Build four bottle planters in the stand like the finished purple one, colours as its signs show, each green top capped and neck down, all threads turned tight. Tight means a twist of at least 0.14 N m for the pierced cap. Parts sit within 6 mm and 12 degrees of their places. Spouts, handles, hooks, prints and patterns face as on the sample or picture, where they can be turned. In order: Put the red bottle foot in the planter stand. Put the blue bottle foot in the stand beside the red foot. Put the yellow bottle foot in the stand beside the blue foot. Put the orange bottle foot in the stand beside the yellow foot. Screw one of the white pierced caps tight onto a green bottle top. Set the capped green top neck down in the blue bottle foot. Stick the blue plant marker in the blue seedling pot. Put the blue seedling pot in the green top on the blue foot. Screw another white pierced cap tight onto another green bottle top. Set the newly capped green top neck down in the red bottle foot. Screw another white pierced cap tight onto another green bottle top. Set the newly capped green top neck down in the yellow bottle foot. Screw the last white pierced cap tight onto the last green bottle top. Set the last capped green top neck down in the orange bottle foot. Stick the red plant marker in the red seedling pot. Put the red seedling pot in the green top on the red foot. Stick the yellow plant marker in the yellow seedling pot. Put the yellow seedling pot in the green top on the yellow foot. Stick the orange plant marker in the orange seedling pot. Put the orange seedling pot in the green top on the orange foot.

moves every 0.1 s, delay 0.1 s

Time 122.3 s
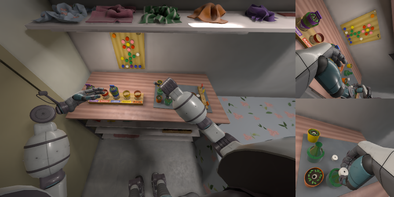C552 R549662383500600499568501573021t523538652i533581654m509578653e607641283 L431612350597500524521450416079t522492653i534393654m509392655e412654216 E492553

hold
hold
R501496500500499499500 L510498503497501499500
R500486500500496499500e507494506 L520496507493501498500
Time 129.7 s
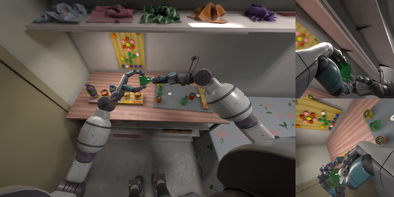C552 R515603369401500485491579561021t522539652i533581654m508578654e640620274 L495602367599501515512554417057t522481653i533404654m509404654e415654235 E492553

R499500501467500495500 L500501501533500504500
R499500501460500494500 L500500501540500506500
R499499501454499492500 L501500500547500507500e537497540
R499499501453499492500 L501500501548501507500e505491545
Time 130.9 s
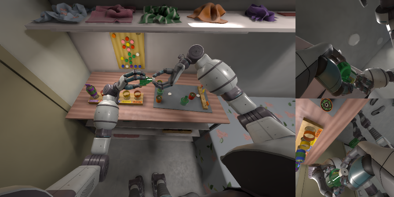C552 R515602369401500485508585448020t519539652i533580654m508579654e631608304 L495602367599499515497598522057t523481653i533404654m509404654e437653262 E492553

R499500501497500499500 L500501501504500501500t498480497i500510499m500508499e491497504
R500500501493500499500t509520494m500491496 L501501500510500502500e483494509
R499499501488500498500 L500500500516500503500e484492515
R499500500485500498500 L500501500520500503500
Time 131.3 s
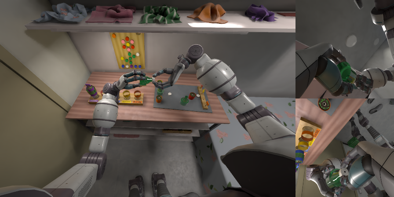C552 R515602369401500485509582444020t519539652i533580654m508579654e630608305 L495602367599499515496595530057t523481653i534404654m509404654e434652264 E492553

R499500500485500498500 L500500501520500503500
R500500500487500498500e497496507 L501501500518500503500e490491516
R500499500492499499500 L501500500512500503500t496481497m500509498
hold
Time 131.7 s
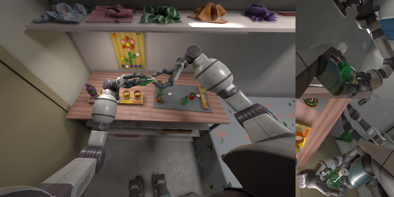C552 R515602369401500485511570429020t520539652i534579654m508579653e628607307 L495602367599499515493584553057t523481653i534403654m509404655e431649270 E492553

R499500499498500500500
Rt511520494
hold
hold
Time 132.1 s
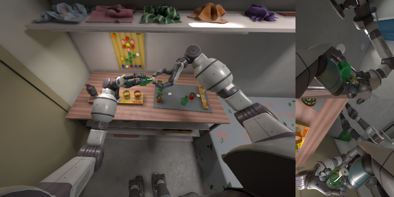C552 R515602369401500485511569429020t519539652i534579654m508579653e629607308 L495602367599499515493584554057t523481653i534404654m509404654e430648271 E492553

R499500500498500500500 L500501501506499502500
R499500500497500500500 L500500500513499503500e488492510
R499500500496500500500t512521493e502495502 L500500501520500504500e475485517
R499500500496500499500e504491504 L500501501526500505500t495481497m501509498e466480520
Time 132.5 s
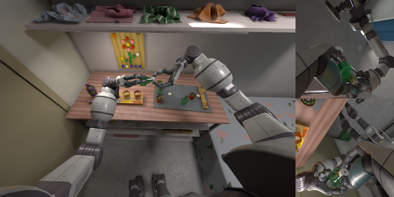C552 R515602370401500485511568427020t519539652i534579654m508579653e628607308 L495602367599499515491577563057t523481653i534404654m508404654e429647273 E492553

R499500500496500499500e505490504 L500501501526500504500e474483519
R499500500496500499500e505491504 L500500500522500504500
R500500499e503494502 L501500500513500503500
R501499499498500500500e501497501 L501499500506500502500
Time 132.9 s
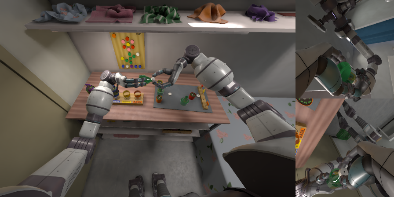C552 R515602369401501485512565425020t521539652i534580654m508578653e631603309 L495602367599499515488553584057t522481653i534404654m509404654e419641279 E492553

R500499499 L501500500
hold
Rt510518495i497488497m500494498
Rt504507498i499495499m500498499
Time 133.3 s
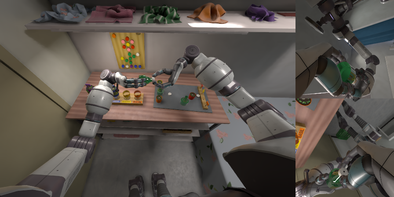C552 R515602369401500485512564424020t521539652i534581654m508577653e631603310 L495602367599499515488551585057t521481653i534404654m509404654e419640280 E492553

R501500500t499500500i500499500m500501500
Rt499499500i500499500
R502500500t500499500i500500499m500503501
R506500501501500500500i500501499m500502500 L495500500501499502500t501481497
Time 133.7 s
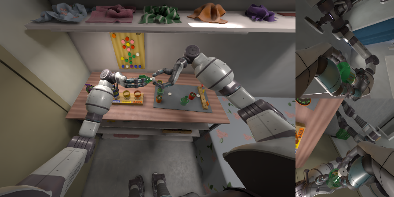C552 R515602369401500485512564424023t520537652i534582655m508578653e631603310 L495602367599500515487551585056t518481653i534405654m510403655e419640280 E492553

R512501503503500500500t501498499i500502499m500503500 L488500500500498505500
R517501507512500500500t501495500i500505500m500505500 L482501501499495511500t503481497
R519501511523499499500t501494501i500504501m500506501 L481502502498491518500
R520501514535498498500t500495501 L478503504497486526500
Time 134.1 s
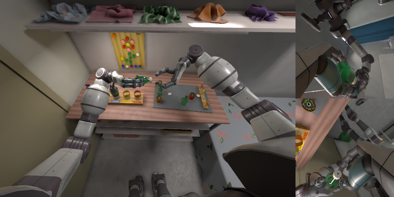C552 R520603371401502485512572432030t521534652i534586654m508582653e633601308 L490603368597511520478549584057t518481653i534405654m510403655e414639279 E492553

R519502516544497498500t500497501i499500500m501503501 L476504505497482531500e444477489
R518503517548496498500 L475505505498479532500t504481497
R518503517548495498500 L476506505500477531500
R519503518548493498500t500499500 L477508505502475530500
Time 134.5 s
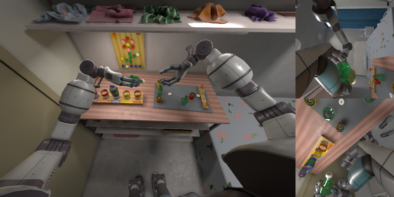C552 R528604378402513484516598486036t521530653i533586654m509586654e642597302 L480607371576549542439534571057t520481653i534404654m510403655e394631275 E492553

R519502518548492499500 L478509506505474529500
R518503518548490499500 L476509507506473527500
R518503517548489499500 L473510508506472524500
R517503518547488499500 L463507513498471515500
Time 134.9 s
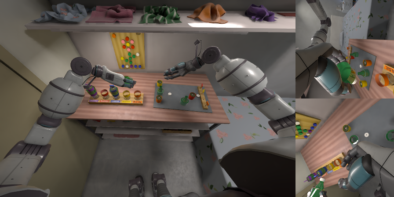C552 R535606386405526483514584552037t521529653i533586654m509586654e650595291 L468611375532568566410500543057t521481653i534404654m510404654e377621270 E492553

R518503518546487499500 L452505519488470503500
R516504518543486499500 L447502523481472493500
R515504517540486499500 L449501522478474488500
R513507515537485497500 L451500521478475487500t503480497i498510498e498494505
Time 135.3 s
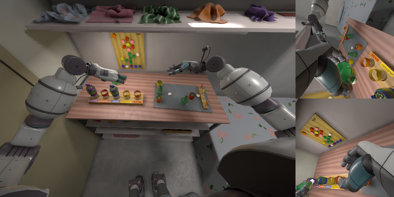C552 R542607393409538484499536593037t521529653i533586654m509586654e653599281 L448613382505581559400502505057t521481653i534404654m510404654e371616267 E492553

R513513514535485494500e480533494 L451500521478474489500e498493508
R511521513533484491500e469542499 L452500520477473490500
R509535512532481485500e469536505 L448501523476470492500
R507547512532478478500 L444503525475468494500
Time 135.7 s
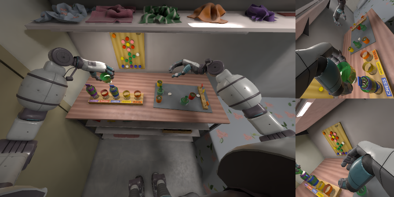C552 R548614398417554487478490597037t521529653i533586654m509586654e645612278 L428614389502595531407514465057t522481653i534404654m510404654e369613270 E492553

R506557511530475472500 L449518523477470497500
R505563510527473470500 L460536518482476500500
R505563509523471469500 L477548510490485501500
R504563509520469468500 L490547504496494501500
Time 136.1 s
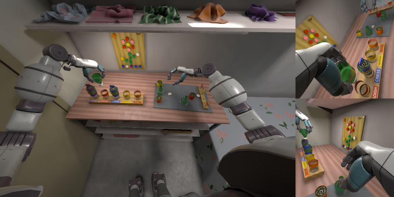C552 R552639403448585491438470572037t521529653i533586654m509586654e637617285 L409624396501600501428501431057t522481653i534404654m510404654e369608276 E492553

R504557508516471470500 L499540500500499501500
R504550507511474473500 L501530499
R503539506507479478500 L501518499
R502529505504484483500
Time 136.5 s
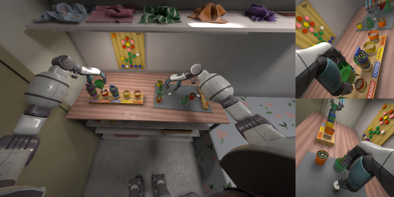C552 R555663406488599497407490536037t521529653i533586654m509586654e630615297 L408638396500600500430500429057t522481653i534404654m510404654e371612274 E492553

R501517502502491490500
hold
hold
R500499500500500500500
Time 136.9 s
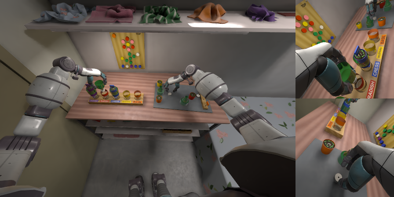C552 R556669407500600499403500525037t521529653i533586654m509586654e626614303 L408639396500600500430500429057t522481653i534404654m510404654e371613273 E492553

hold
hold
hold
hold
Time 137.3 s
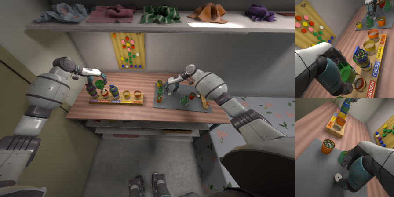C552 R556669407500600499403501525037t521529653i533586654m509586654e626614303 L408639396500600500430500429057t522481653i534404654m510404654e371613273 E492553

L501500500
hold
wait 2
R501509500 L500505500t503483498i498509499m499508499
R501518500 L500511499501500499500t503487498i498507499m499506499
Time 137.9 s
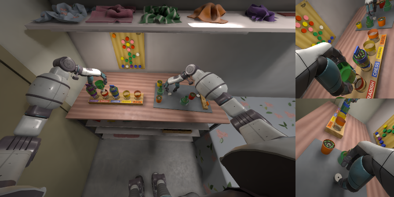C552 R556669407500600499403500525037t521529653i533586654m509586654e626614303 L408639396500600500430500429057t522481653i534404654m510404654e371613273 E492553

R501525500 L500517499502500498500t502490499i499505500m500504500
R501524501 L500519499502500498500t501492500i499505500m500503500
R501520500 L500522500501500498500t500493500i500504500m501502500
R500515500 L500524500t500494500
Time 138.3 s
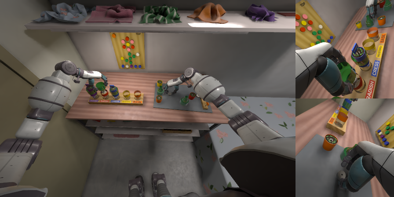C552 R557677407500600499403500525037t521529653i533586654m509586654e624617302 L408645396502600502430503429058t523482653i533403654m509403655e372615271 E492553

R500508500 L500521500t500494499i500503499
L500518499t499495499m500502499
L500514500i499503500
L500509500
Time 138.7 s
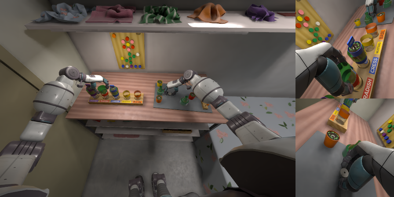C552 R557681407500600499403500525037t521529653i533586654m509586654e623618302 L408654396503600502430504429060t523483653i534403654m509403655e374618269 E492553

Rt501500500 L500504501t500495500m500502500
L500502500i499503500
hold
hold
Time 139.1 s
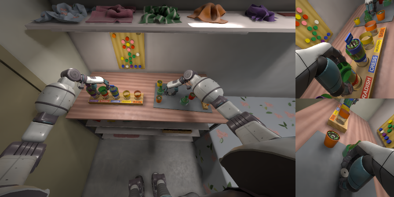C552 R557681407500600499403500525037t521529653i533586654m509586654e623618302 L408656396503600502430504429061t522484653i534403655m509403655e374619269 E492553

Rt501503500i500498500m500497500 Lt500498500i500501500m500501500
Rt501506500i500494500m500494500 Lt500500499i501500500m500501500
Rt500510500i500491500m500491500 Lt500501500i500499500m500499500
Rt501503500i500499500m500499500
Rt501513497i499495499m499495498 Lt500501500i499499500m500498500
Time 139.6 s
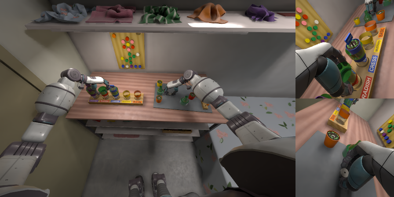C552 R557681407500600499403501525028t521533653i533582654m509581654e623618302 L408656396503600502430504429062t522485653i534402655m509402655e374619269 E492553

Rt502521493i499492497m499491496 Lt500501500i500498500m500498500
Rt502524493i499489497m499489496 Lt500505500i500494500m500494500
Ri499489497 Lt500507501i500491500m500491500
R500501500t502520494
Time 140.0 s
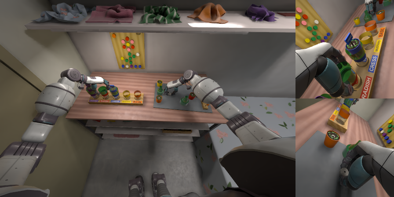C552 R557681407500600499403500525021t522538652i533580654m509579653e623618302 L408657396503600502430504429067t522487653i534400655m509399655e374619269 E492553

Lt500503500
hold
hold
R500498500
R500492500 L500499500
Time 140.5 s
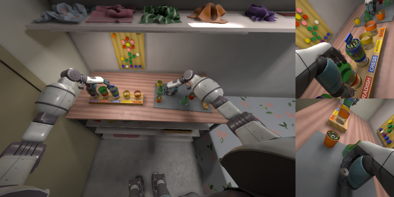C552 R557681407500600499403500525020t522538652i534580654m508579653e623618302 L408656396503600503430504429080t522492653i534392655m509392655e374619269 E492553

R499482500
R498472501 L500498500t499499500
R492465502 L500496500
R483460504500499500500 L500490500
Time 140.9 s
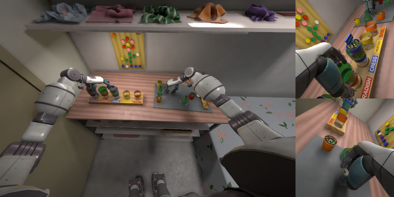C552 R556673407500600500403500525021t522538652i534580654m508579653e624616303 L408656396503600503430504429080t522492653i534392655m509392655e374619269 E492553

R472460507500498500500 L500480499
R464464510499498500500 L500469498500499498500
R461471510499498500500 L504461496502495490500
R463478509500498500500 L512458490503489478500
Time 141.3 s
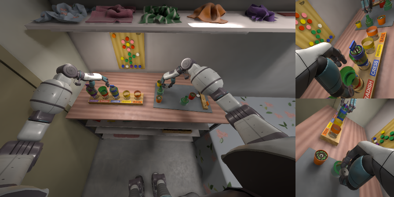C552 R544657411500600499403501522021t522538652i534580654m508579653e621613309 L408646396505600503431506428079t521492653i534392655m509392655e373617269 E492553

R471489507500498500500e484497516 L519464484503484467500
R483501504 L523473481502482460500
R493507502 L528481479499481458500
R498506500 L534485478494479458500
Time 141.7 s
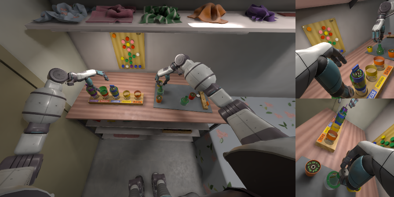C552 R534654413501600499402501520021t522538652i534580654m508579653e615612316 L418631390547587512458535416079t521492653i534392655m509392655e375625258 E492553

L541485476488478461500
Rt501520494 L548487473482478464500e537535456
L552487471478480466500
L554487470476482467500
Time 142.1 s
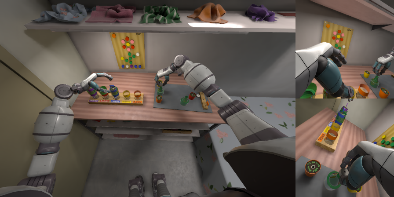C552 R534655413500600499402501520021t522538652i534580654m508579653e614612316 L437624380581556519504528404079t521492653i533392655m509392655e388640240 E492553

L555487470474485468500e543526472
L555487471472488469500e550525478
L552488473473491470500e550522485
L546488477476494473500e544517489
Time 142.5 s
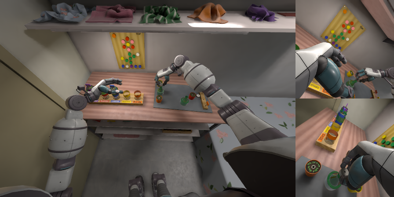C552 R534655413500600499402501520020t521538652i534580654m508579653e614612316 L460617368595523523527484405079t521492653i533392655m509392655e405651228 E492553

L537493481479497478500e535512493
L527492486485499484500e526507497
L517495491490501490500
L508500496
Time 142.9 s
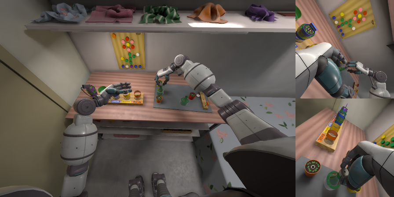C552 R534655413500600499402500520020t521538652i534580654m508579653e614612316 L474612361597501524522453415079t521492653i533392655m509392655e421657224 E492553

hold
hold
L499501500500500500500
hold
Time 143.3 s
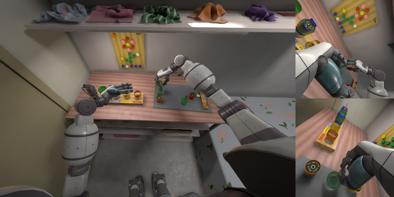C552 R534655413500600499402501520020t521538652i534580654m508579653e614612316 L475612361597500523520450416079t521492653i533392655m509392655e422657224 E492553

L500500500
R501500500
hold
hold
hold
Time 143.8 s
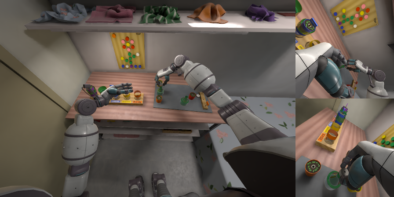C552 R534655413500600499402501520020t521538652i534580654m508579653e614612316 L475612361597500523520450416079t521492653i533392655m509392655e422657224 E492553

R501506501
R501512501
R501516500
R500513500
R500510500
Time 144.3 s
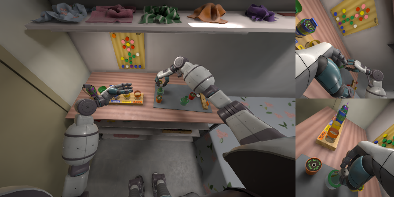C552 R534659413500600499402501520020t521538652i534580654m508579653e613613315 L475612361597500523520450416079t521492653i533392655m509392655e422657224 E492553

R500508500500501500500
R500505500500508500500
R500503499500516500500
R500503499500526500500
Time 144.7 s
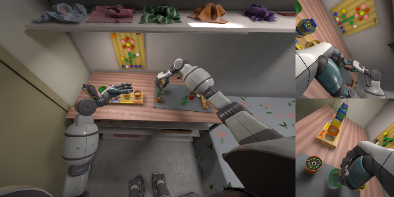C552 R534662414500600499403500524020t521538652i534579654m508579653e613615314 L475612361597500523520450416079t521492653i533392655m509392655e422657224 E492553

R501503499500533500500
R501503499500538500500
R500503498501542500500
R499503498501545499500
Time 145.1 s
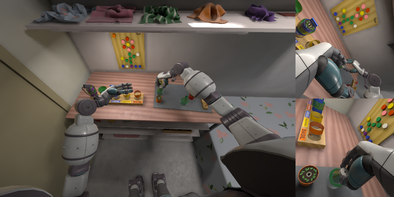C552 R534662413500600498422501562020t520538652i534579654m508579653e617619307 L475612361597500523520450416079t521492653i533392655m509392655e422657224 E492553

R499503498500548499500i498489497
R499503499500550499500
R499503499501551499500
R499503499501552499500
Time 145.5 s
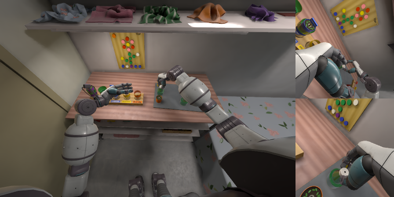C552 R534662413499600498476502597020t520538652i533579654m508579653e611628300 L475612361597500523520450416079t521492653i533392655m509392655e422657224 E492553

R499503499500552499500
R498503500500549498500
R498503500500543498500
R498503500499536498500
